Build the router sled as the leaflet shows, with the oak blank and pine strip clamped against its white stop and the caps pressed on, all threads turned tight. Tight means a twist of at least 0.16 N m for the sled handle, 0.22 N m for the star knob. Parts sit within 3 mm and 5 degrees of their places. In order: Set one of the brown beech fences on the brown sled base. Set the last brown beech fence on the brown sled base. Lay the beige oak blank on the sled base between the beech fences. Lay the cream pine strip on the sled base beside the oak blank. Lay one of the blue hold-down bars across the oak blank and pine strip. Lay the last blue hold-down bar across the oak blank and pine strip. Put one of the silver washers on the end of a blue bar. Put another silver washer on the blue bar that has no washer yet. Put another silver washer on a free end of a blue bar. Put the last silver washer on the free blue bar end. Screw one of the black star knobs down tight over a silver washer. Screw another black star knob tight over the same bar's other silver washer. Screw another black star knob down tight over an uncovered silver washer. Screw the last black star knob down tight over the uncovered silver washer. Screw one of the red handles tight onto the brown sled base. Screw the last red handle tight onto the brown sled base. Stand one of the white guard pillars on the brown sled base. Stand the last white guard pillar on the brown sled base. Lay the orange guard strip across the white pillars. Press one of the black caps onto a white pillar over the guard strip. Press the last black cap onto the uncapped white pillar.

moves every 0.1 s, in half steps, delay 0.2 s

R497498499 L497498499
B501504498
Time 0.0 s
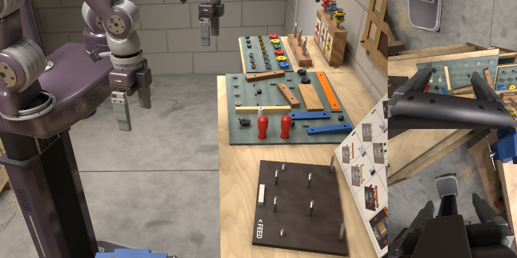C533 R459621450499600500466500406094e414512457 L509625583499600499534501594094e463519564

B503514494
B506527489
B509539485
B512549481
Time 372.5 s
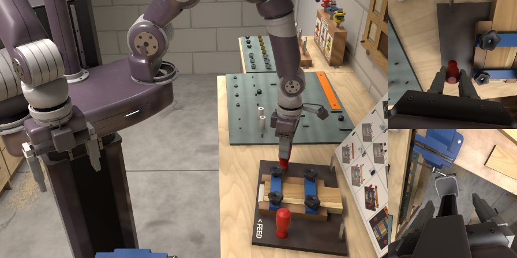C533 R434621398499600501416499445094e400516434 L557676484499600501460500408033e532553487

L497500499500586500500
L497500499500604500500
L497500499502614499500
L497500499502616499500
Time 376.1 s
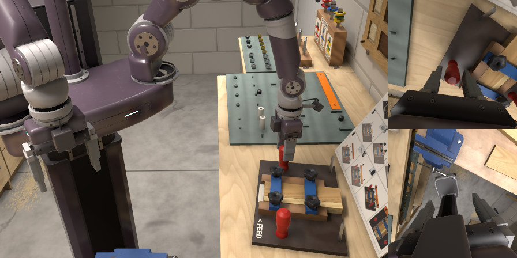C533 R435621398499600501416499446094e400516434 L557677484499600501512501401049e532554487

L496494500499416498500
L496496500499398498500
L497498499499390498500
L498498501500388500500
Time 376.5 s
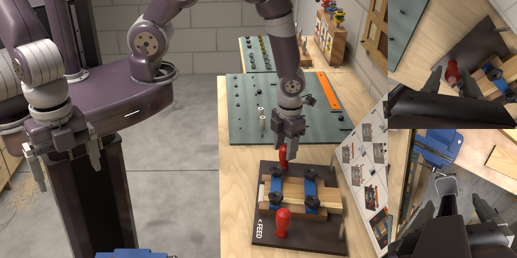C533 R435621398499600501416499446094e400516434 L557676484499600500559501419049e531553488

L498498501500388500500
L498498501500388500500
L497498499500386500500
L497498499500388500500
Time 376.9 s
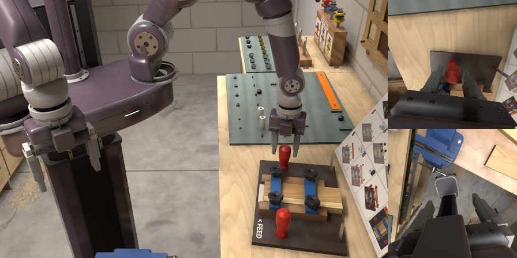C533 R435621398499600501416499445094e400516434 L557676484499600500600501491049e531553488

L497498499500388500500
L498498501500388500500
L498498501500388500500
L498498501500386500500
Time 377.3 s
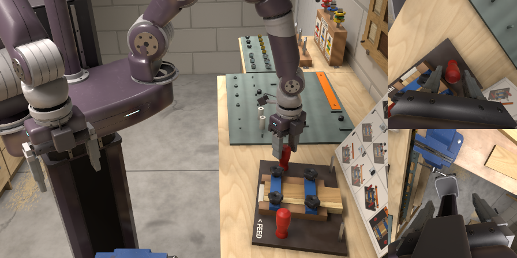C533 R435621398499600501416499446094e400516434 L557676483499600500572500569049e531553487

L497498499500388500500
L496498500499388498500
L496498500499388498500
L498498501500386500500
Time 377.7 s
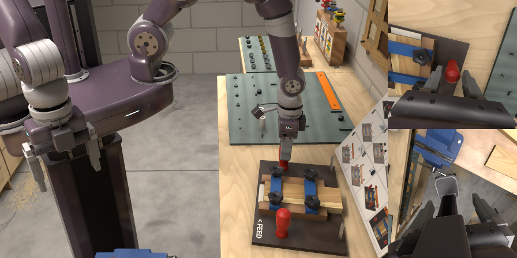C533 R435621398499600501416499446094e400516434 L557676483499600500495500600049e531553487

L498498501500388500500
L497498499500388500500
L497498499500388500500
L498498501499388498500
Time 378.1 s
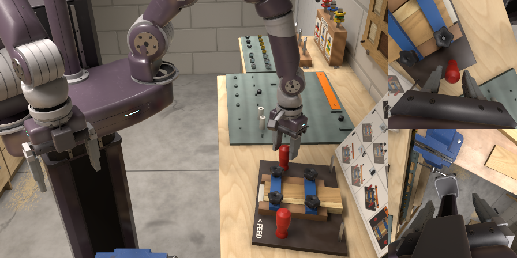C533 R435621398499600501416499445094e400516434 L557676484499600500421499562049e531554487

L496498502499388498500
L496498500500386500500
L497498499500388500500
L498498501500392500500
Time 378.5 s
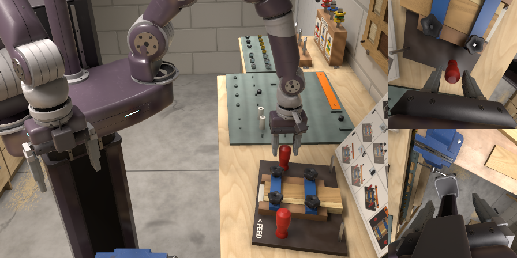C533 R435621398499600501416499446094e400516434 L557676484499600500402499481049e531554488

L498498501500406500500
L497496499500428500500
L497496499500460500500
L498498501499486498460
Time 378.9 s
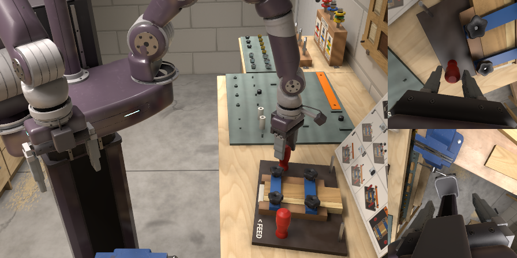C533 R435621398499600501416499445094e400516434 L557676484499600500442499419049e531554488

L498498501499498498460
L497498499500502500460
L497498499500502500490
L497498499500500500490
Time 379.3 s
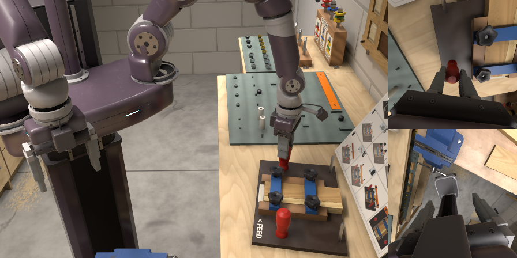C533 R435621398499600501416499445094e400516434 L557676484499600500452499412033e531554488

L497498499500500500490
hold
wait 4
L497498499500530500500
L497500499500560500500
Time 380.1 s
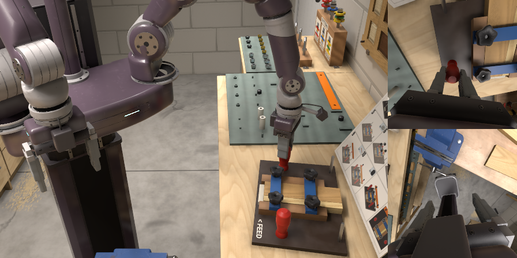C533 R435621398499600501416499446094e400516434 L557676484499600500452499412033e531554488

L497500499500586500500
L497500499502604499500
L497500499502610499500
L497500499500612500500
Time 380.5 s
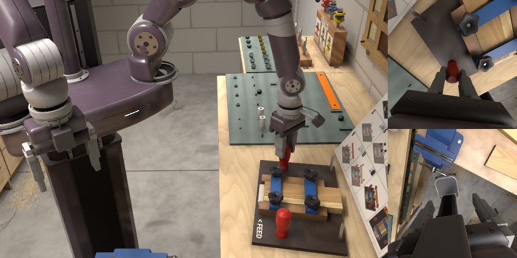C533 R434621399499600501416499445094e400516434 L557676484499600500410499456033e531554488

L497500499500612500500
L497500499500614500500
L497500499499612498500
L497500499499614498500
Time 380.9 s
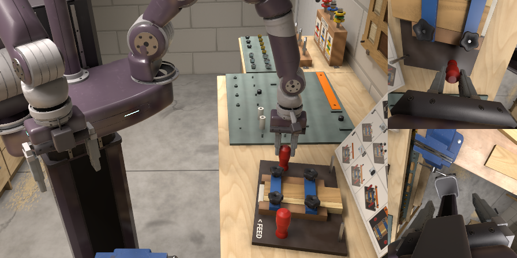C533 R434621398499600501416499445094e400516434 L557676484499600500408499539033e531554488

L497500499499614498500
L497500499499614498500
L497500499499612498500
L497500499499612498500
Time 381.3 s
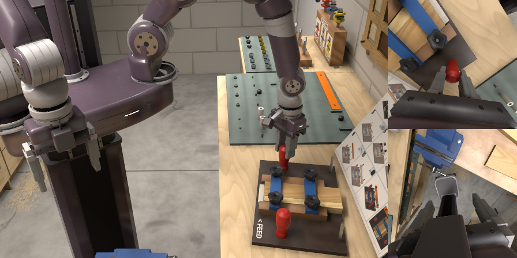C533 R435621398499600501416499446094e400516434 L557676484499600500470499595033e531554488

L497500499499612498500
L497500499500614500500
L497500499500614500500
L497500499500612500500
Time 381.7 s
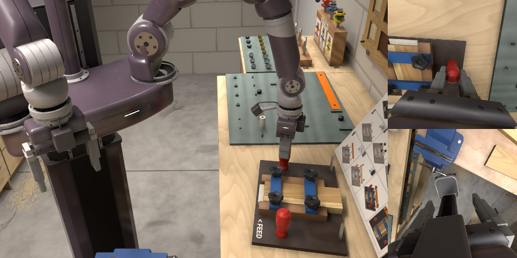C533 R435621398499600501416499446094e400516434 L557676484499600501552500585033e531554487

L497500499500612500500
L497500499498612501500
L497500499500612500500
L497500499500614500500
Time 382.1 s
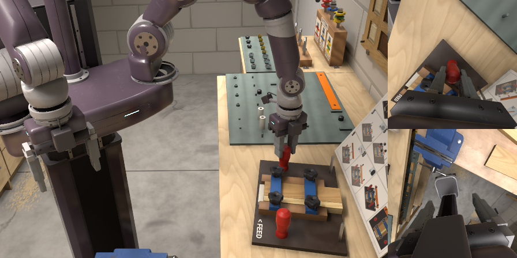C533 R434621398499600501416499445094e400516434 L557676484499600500599501517033e531554487

L497500499500612500500
L497500499500612500500
L497500499500612500500
L497500499500610500500
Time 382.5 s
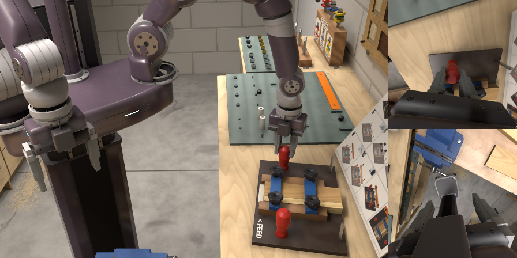C533 R434621398499600501416499445094e400516434 L557676484500600500578500437033e531554488

L497500499500594500500
L497500499500572500500
L497500499500540500500
hold
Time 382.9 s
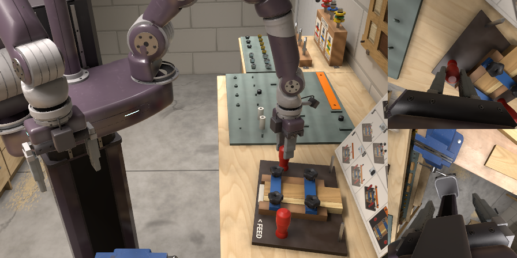C533 R434621398499600501416499445094e400516434 L557676484499600500518500402033e531554488

hold
hold
L497500499500500500516
hold
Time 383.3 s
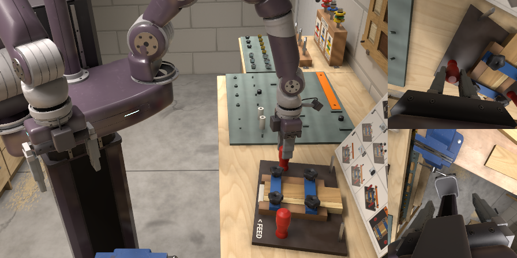C533 R434621398499600501416499446094e400516434 L557676484499600500512500401033e531554488

hold
L498498501
L498496501500484500500
L498496501500456500500
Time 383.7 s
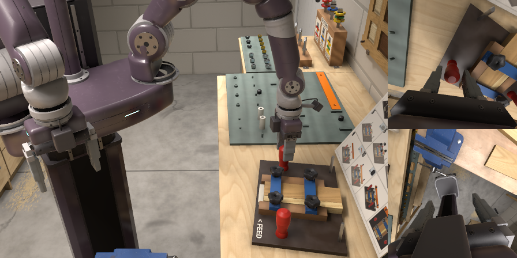C533 R435621398499600501416499446094e400516434 L557677483499600500512500401049e532554488

L498496501500428500500
L496498502500404500500
L496498500500392500500
L497498499500388500500
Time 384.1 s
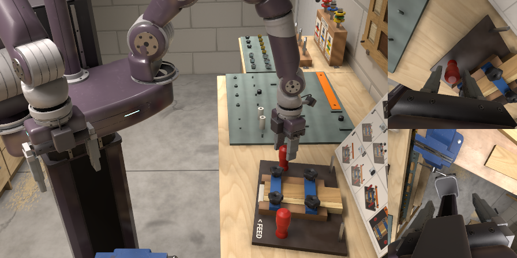C533 R435621398499600501416499446094e400516434 L557676484499600500558500419049e532554488

L497498499500388500500
L498498501500388500500
L498498501500386500500
L498498501500386500500
